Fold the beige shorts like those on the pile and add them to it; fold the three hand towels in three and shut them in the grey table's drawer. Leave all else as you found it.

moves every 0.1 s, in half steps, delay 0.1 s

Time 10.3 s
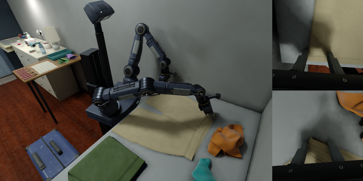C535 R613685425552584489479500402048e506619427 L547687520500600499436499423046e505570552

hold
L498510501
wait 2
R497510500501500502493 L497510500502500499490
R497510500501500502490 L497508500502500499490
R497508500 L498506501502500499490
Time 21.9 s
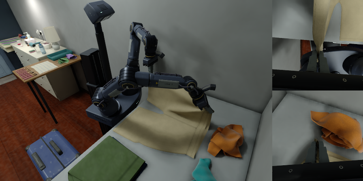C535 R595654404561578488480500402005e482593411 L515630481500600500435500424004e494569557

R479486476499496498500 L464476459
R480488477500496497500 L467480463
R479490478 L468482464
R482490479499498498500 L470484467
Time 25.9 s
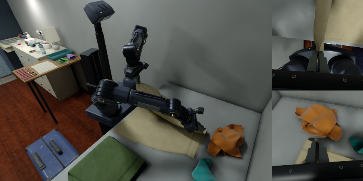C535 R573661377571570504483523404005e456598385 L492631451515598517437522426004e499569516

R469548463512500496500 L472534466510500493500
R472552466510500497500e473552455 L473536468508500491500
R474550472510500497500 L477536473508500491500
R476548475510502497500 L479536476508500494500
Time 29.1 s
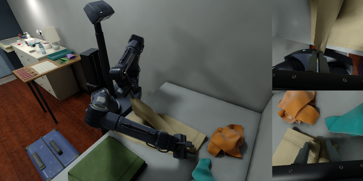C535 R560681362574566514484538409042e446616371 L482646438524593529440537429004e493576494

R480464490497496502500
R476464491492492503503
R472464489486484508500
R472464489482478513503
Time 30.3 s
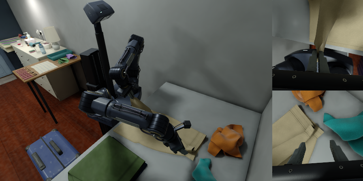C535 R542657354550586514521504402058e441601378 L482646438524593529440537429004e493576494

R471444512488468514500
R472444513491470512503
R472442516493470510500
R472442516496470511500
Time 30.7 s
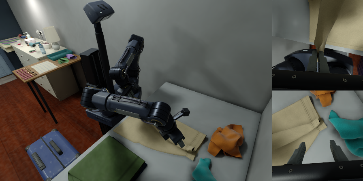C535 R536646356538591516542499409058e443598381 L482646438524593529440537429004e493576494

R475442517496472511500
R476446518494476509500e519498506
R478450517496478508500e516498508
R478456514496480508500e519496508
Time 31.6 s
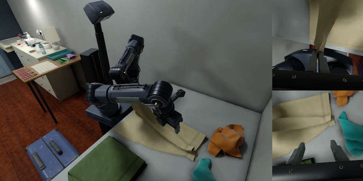C535 R528630360524595520565500424061e448595384 L482646438524593528440537429004e493576494

hold
R499498506
R502498506
R502498506500498500500
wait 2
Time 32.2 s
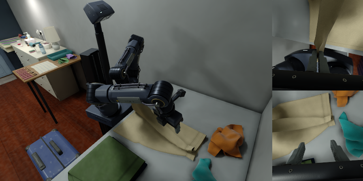C535 R529630360523595520565500424061e448595384 L482646438524593528440537429004e493576494

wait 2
L501498504 B500500498
L504498505500498500500 B499500496
L508498507500496500500 B499500494
L509498508 B499500493
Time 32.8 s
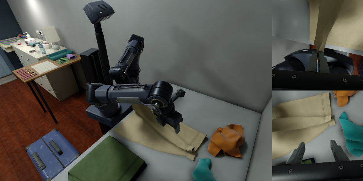C535 R528630360523595520565500424061e448595384 L482646438524593528440537429004e493576494

L510498507499496498500 B498499491
L513500508499494498500 B497499488
L514498509502494499500 B497499486
L518498511502494499500 B498499485
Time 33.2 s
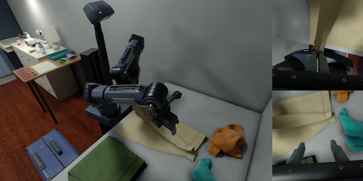C535 R522630357524595519563500422061e442595384 L482646438524593528440537429004e493576494

R500498503 L521498512500494500500 B497499484
L522500513500492500500 B497500482
L521498514500492500500 B496499481
L525498513500492500500 B496499479
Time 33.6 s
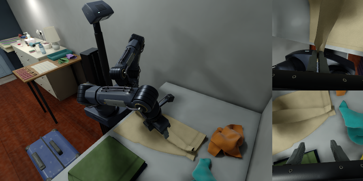C535 R515630354525595518559500419061e437595385 L482646438524593529440537429004e494575494

L525498513500492500500 B496499479
L526498515500490500500 B496499478
L529498515500490500500 B495499477
L528498514500490500500 B495499476
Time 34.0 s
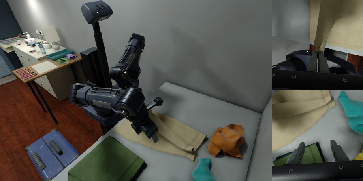C535 R504630350526595517554500416061e428595386 L483646438524593529440537429004e494574494

L528498517500492500500 B495499476
L529500515500490500500 B496499475
L529500515502490499500 B496499475
L529498515502490499500 B495499475
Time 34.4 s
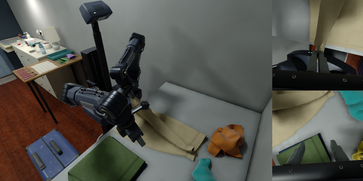C535 R489630346527595515547500412061e415595388 L482646438523593528440537429004e495573493

L529498515499490498500 B495499476
L528498517499490498500 B495499477
L529498515500492500500 B496498477
L528498514500492500500 B496498477
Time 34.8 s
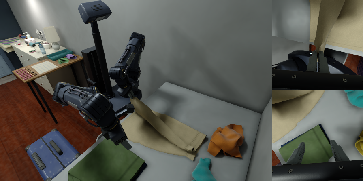C535 R477630344528595513541500409061e406595391 L483646438524593528441537429004e495572493

L524498512500492500500 B496499479
L524498515500492500500 B496500480
L524498515500492500500 B496499481
L521500512500492500500 B497499482
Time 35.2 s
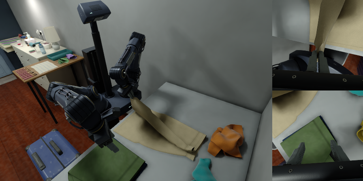C535 R465630342529595511535500406061e397595393 L483646438524593528440537429004e496572493

L517500510502494499500 B497499484
L517498510500494500500 B497499485
L517498510500494500500 B497499487
L514498509500496500500 B498500489
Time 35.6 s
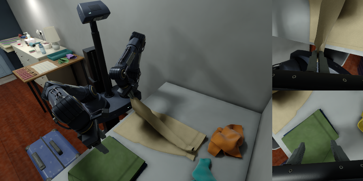C535 R456630342530595509530500405061e391595396 L482646438524593528440537429004e495571492

L510498507500496500500 B499500491
L509498506 B499500493
L506500505 B499500495
B499500497
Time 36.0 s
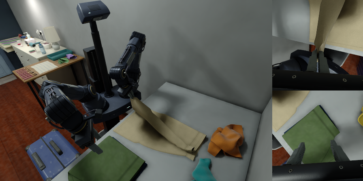C535 R452630341530595509528500404061e389595397 L482646438524593528440537429004e496571492

hold
L502498503
hold
hold
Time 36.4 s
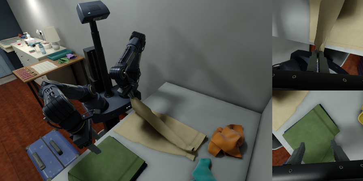C535 R451630342530595509527500404061e389595397 L482646438524593528440537429004e496571492

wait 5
L500500503
R500500503e496492498 Le501490494
Re493484498 Le501482492
Re490478497 Le501476492
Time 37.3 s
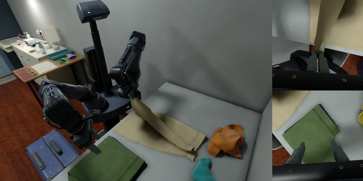C535 R451630342530595509528500404061e388595397 L482646438524593528440537429004e496571492

Re490476497 L502502503e500476490
Re490472497 Le500472487
Re488468497 Le501468484
Re489468496 Le501466484
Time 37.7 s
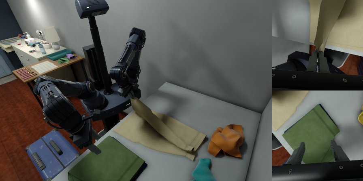C535 R451630342530595509527500404061e385587397 L483646438524593528440537429004e496563489

Re489466496 Le500466483
Re491468494 Le500466483
Re491468494 Le498466481
Re492468493 Le498466481
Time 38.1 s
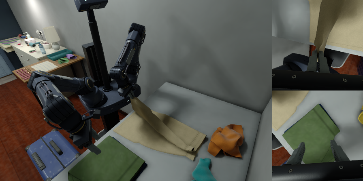C535 R451630342530595509528500404061e383582396 L483646438524593528440537429004e496558487

Re492470493 L500498503e500468480
Re495472494 Le500470480
Re495476494 Le500476483
R501496504e496480495 Le499480486
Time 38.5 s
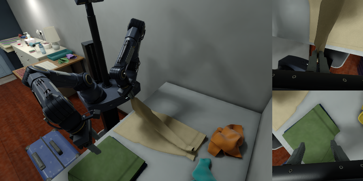C535 R451630342530595509528500404061e381574395 L483646438524593528440537429004e495549482

Re499486496 L501498504e500484490
L500496503e500488493
L500496503e501492494
hold
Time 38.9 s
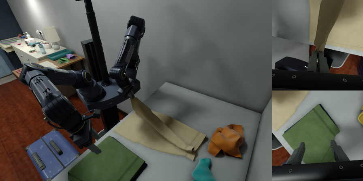C535 R451630342530595509528500404061e381571395 L483646438524593528440537429004e495547481

hold
hold
hold
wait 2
R507498500500498500497 L488510491503500498500
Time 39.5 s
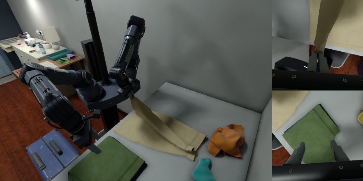C535 R451630342530595509528500404061e380571395 L483646438524593528440537429004e495547480

R516500495498496501494 L474522479506500495500
R521504492500494503500 L467532470510498493500
R526504491500492503491 L465536467508498491500
R528504491498492504500 L462542463508500491500
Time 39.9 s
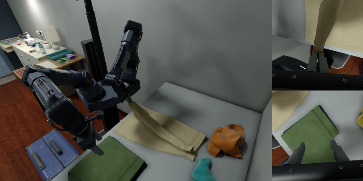C535 R455631339528595510532500405052e385574392 L476652432528590534443544431004e489553468

R532504493498492504497 L459546463510500490500
R537506492498492501500 L458552461511498492500
R537508489498490501496 L461554459510498493500
R538508491497490502500 L464554459507500492500
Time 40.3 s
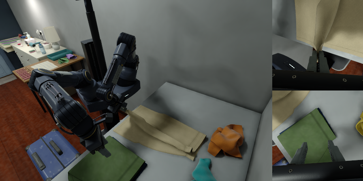C535 R461632337526596511537500407045e391576389 L468662424533585541446552434004e481563458

R541508494498490504497 L464556462505502494500
R539508495498492501500 L467554467505500496500
R539508495500492500500 L471552469503500498500
R533508497498492501500 L476546475502500499500
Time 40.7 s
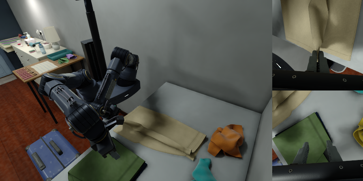C535 R470634335524596511543500410042e401581387 L461674415536582545448557437004e471579447

R529508498498494501500 L480538480502500499500
R518504501 L489522488502500499500
R507500502500498500497
R501496504500500500497
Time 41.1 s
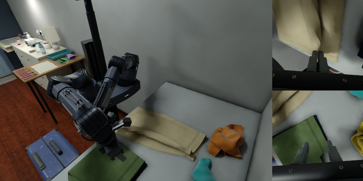C535 R475636334523597512546500411042e409585386 L458680411537581546449559437004e466589443

L501498504
hold
hold
hold
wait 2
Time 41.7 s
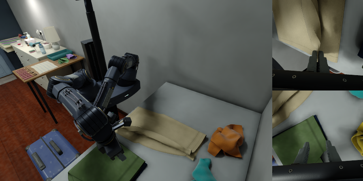C535 R475636334523597512546500411039e409585386 L458680411537581546449559437004e466589443

hold
R498498504 L502498503
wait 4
L504506505490500507500
L505512506481500514508
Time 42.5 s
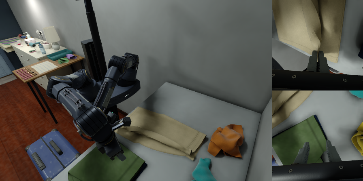C535 R474636334523597512546500411039e409584386 L458681412536581545448558437004e467588444

L505510506478500517500
L502508503479500516512
L500504500487500512500
L498502497495500506507
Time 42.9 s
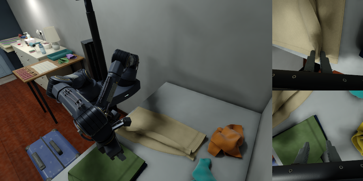C535 R475636334523597512546500411039e409584386 L459683412528590533443543430016e472581446

L495502496494500505500
L494502495490500507500
L490502490482500513500e525486506
L485504484478500517500
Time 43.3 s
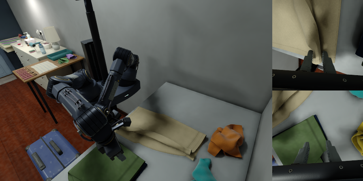C535 R474636334523597512546500411039e409584386 L458684410522594527440535428023e476578447

L482502479479500518500
L479500476482500516500
L477500473484500512500
L475498471487500510500
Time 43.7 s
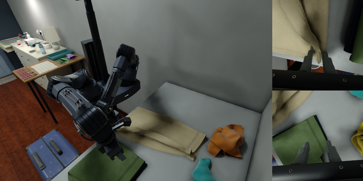C535 R475636334523597512546500411039e409584386 L454684406511598514438518424023e479576449

L479494476490502507500
L487486482490504507500
L496456488489510508500
L507428492490514510500
